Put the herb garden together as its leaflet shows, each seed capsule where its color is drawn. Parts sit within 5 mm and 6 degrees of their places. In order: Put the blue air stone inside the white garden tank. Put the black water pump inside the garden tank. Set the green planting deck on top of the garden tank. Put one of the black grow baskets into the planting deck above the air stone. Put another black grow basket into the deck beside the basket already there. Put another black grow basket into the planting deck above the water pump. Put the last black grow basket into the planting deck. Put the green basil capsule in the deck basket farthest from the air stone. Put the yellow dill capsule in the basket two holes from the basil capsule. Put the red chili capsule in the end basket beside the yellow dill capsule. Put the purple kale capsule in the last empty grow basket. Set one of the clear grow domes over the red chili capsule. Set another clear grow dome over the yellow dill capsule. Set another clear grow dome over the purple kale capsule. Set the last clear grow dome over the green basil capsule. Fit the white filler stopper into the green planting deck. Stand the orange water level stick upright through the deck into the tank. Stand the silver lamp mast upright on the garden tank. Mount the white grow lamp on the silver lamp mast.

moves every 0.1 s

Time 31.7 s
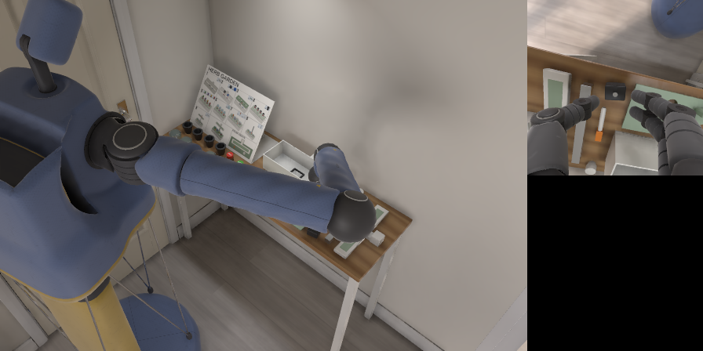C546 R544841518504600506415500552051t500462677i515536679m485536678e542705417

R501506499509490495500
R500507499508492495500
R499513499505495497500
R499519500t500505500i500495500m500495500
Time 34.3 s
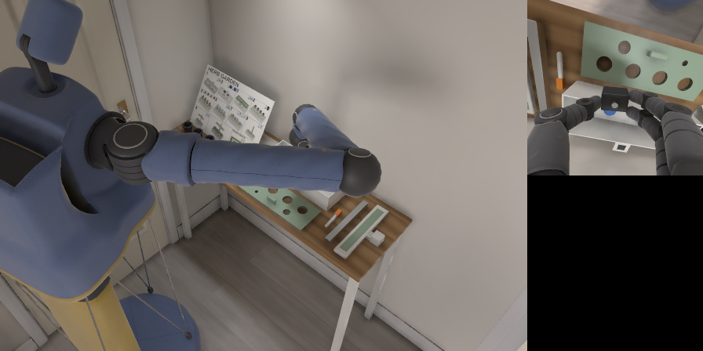C546 R532826561510598514416500554040t500467676i515531678m485530678e551701452

R493493556500503500500
R495500556501503500500
R497511553501503499500e497504555
R499522548501504499500e496508553
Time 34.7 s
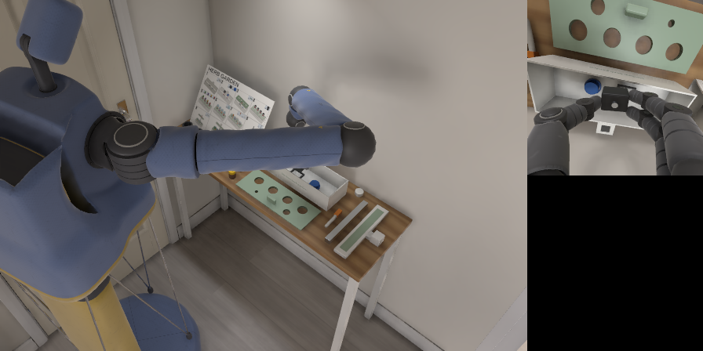C546 R531827585510598514419500558040t500467676i515531678m485530678e551701476

R499532535500503500500e495514542
R500538521501503500500e495520528
R500530509
R500518501501501499500
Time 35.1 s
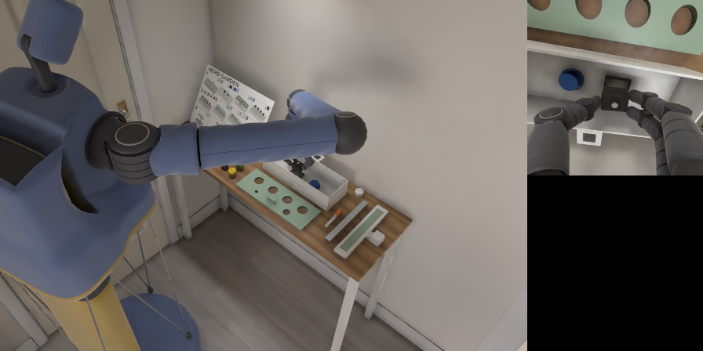C546 R532842596511599513421500562040t500467676i515531678m485530678e549707491

R500507499
R499503499
hold
hold
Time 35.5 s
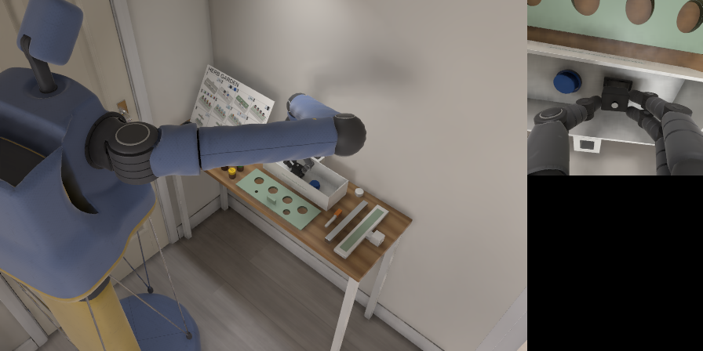C546 R532844596511598514421501562040t500467676i515531678m485530678e549708491

hold
hold
hold
R499498499
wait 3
R497502500500501501500
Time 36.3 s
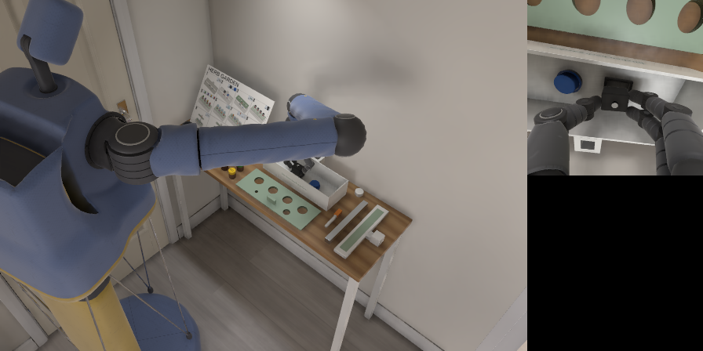C546 R532844595511598514421500562040t500467676i515531678m485530678e549708491

R496506501t500510498i500491498m500493499
R496510501500501501500
R497512500
R499510499
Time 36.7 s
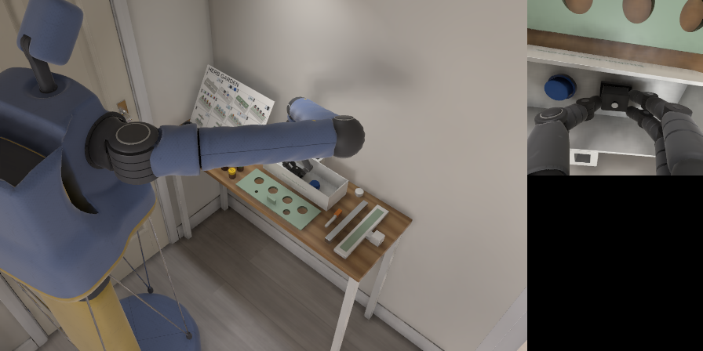C546 R531849596510599513422499563040t500467677i515531678m485530678e549711492

R499506500
hold
R499500499
hold
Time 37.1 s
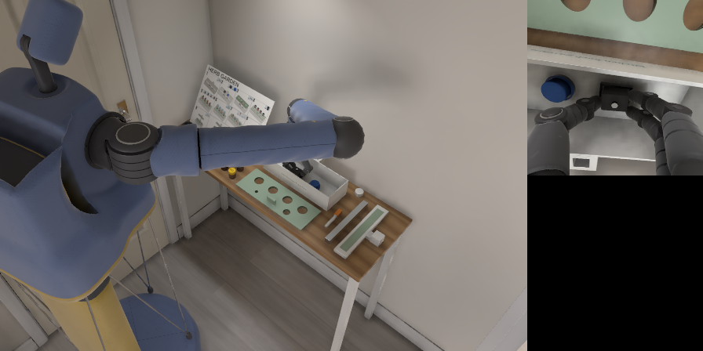C546 R531850596510599514422499563040t500467677i515530678m485530678e549712492

hold
Rt500505499i500496499m500497499
Rt500501500i500500501m500499500
Rt500499500i500502500m500502500
R498500499t500497500i500503500m500503500
